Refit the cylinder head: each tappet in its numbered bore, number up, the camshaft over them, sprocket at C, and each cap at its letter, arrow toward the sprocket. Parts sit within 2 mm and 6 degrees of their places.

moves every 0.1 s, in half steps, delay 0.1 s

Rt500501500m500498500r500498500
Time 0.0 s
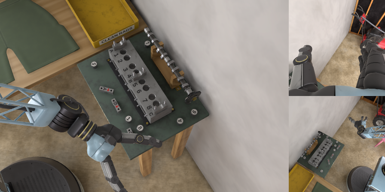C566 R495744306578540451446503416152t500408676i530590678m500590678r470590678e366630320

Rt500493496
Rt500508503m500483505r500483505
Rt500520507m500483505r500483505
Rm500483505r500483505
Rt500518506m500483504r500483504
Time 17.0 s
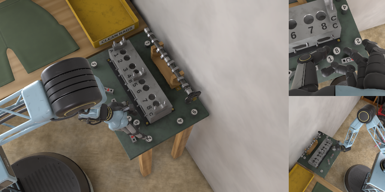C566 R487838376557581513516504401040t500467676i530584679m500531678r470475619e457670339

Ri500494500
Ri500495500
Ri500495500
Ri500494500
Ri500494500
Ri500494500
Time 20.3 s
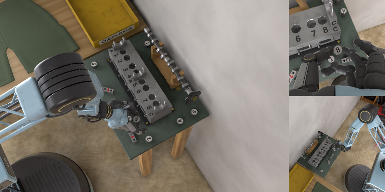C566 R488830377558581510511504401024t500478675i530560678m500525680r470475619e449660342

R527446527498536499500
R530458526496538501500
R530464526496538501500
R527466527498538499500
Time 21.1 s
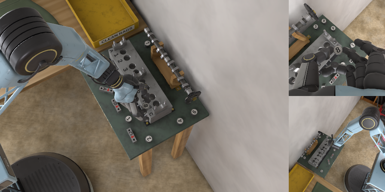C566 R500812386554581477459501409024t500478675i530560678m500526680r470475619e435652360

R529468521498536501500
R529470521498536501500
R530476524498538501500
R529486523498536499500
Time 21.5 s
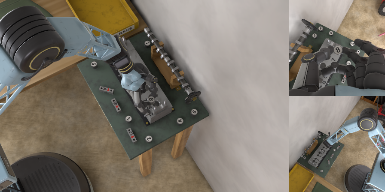C566 R505806391545581462436499423024t500478675i530560678m500526680r470475619e438656361

R527514521498532499500
R522544517498528501500
R514572508499518502500
R506582502
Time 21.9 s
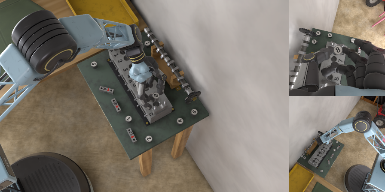C566 R510811395534581452420497439024t500478675i530560678m500526680r470475619e445668367

R501570498501500498500
R500550500
R500526500
R498508499
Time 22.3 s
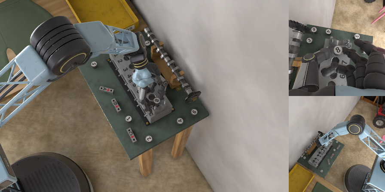C566 R511824395534581451420498441024t500478675i530560678m500526680r470475619e448676370

R498500499
hold
hold
R499502502
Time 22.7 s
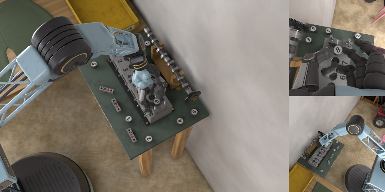C566 R511825395534581452420498440024t500478675i530560678m500526680r470475619e448676370

R499506504
R499510504498500501500
R499510502
R499506502
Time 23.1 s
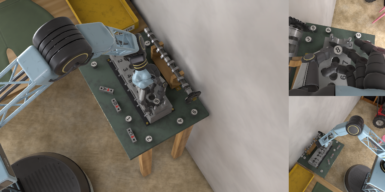C566 R510826395533581451420497440024t500478675i530560678m500526680r470475619e448678371

R500504500
R500504500
hold
R500502500
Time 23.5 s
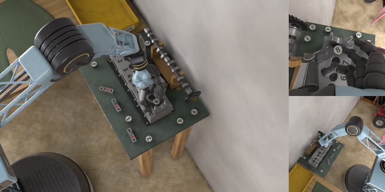C566 R510827395533580451420497440024t500479675i530560678m500526680r470475619e448679371

R500500500
hold
hold
hold
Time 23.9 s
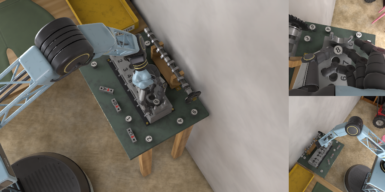C566 R510827395533580451420497440024t500479675i530560678m500526680r470475619e448679371

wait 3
R501502498
hold
hold
R498500499
hold
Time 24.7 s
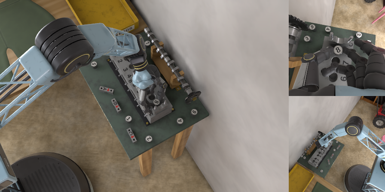C566 R510828395533580451420497440024t500479675i530560678m500526680r470475619e448679371

R500500500
Rt500485500m500504500
Rt500486499m500505500
Rt500487498m500507500
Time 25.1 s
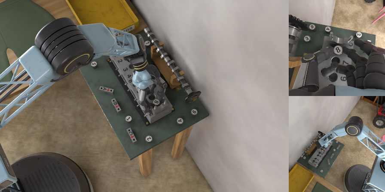C566 R510828395533580451420497440025t500477675i530560678m500526680r470475619e449679371

Rt500490499m500504500
Rt500498501m500501499
Rt500501501m500499498
Rt500503501
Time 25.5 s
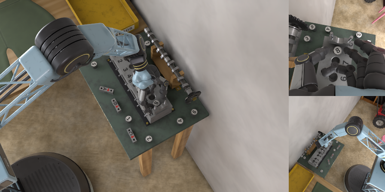C566 R510828395533580451420497440044t500464675i530560678m500531680r470475619e448679371

Rt500503501
hold
hold
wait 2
R499472496500496500500
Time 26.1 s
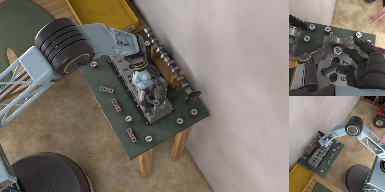C566 R510828395533580451420497440040t500467676i530560678m500530678r470475619e448679371

R497448491501490498500
R493440481499478496500
R489454474499468496500
R490468470499464496500
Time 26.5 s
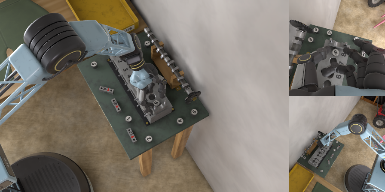C566 R509817392542579456429498429040t500467676i530560678m500530678r470475619e443667368

R489476466499464496500
R489482466499464496500
R489484467499462496500
R489484467499462496500
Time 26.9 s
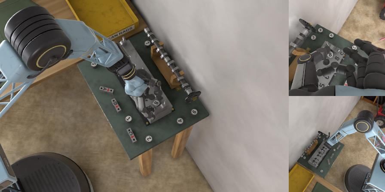C566 R508813385555578469451500413040t500467676i530560678m500530678r470475619e437656364

R489484467499464496500
R491484466499464496500
R491484466500462494500
R491484466502462494500
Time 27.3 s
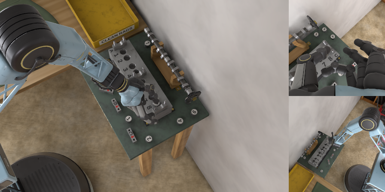C566 R506810380563576483473501404040t500467676i530560678m500530678r470475619e434651359

R489486466501462496500
R493484467501464496500
R493484467502462494500
R493484467504462495500
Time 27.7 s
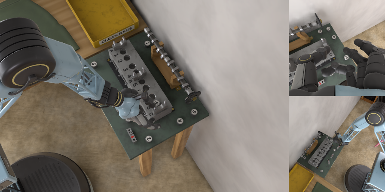C566 R504806372568573504503502400040t500467676i530560678m500530678r470475619e436645343

R494486465503462497500
R493486467503462497500
R493486467506462495500
R493486467506462495500
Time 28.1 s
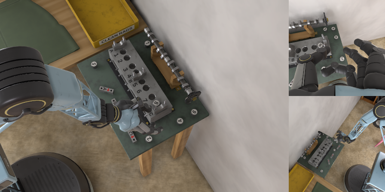C566 R502803366566571523530504405040t500467676i530560678m500530678r470475619e438643323

R495490467505462497500
R495500467503462497500
R495510467504462495500
R498540472505468497500
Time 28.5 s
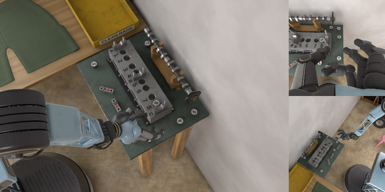C566 R501802361561569540551504414040t500467676i530560678m500530678r470475619e439643308

R499572477504476499500
R502598488502486499500e572594463
R501606496e574600491
R499604502e568600504
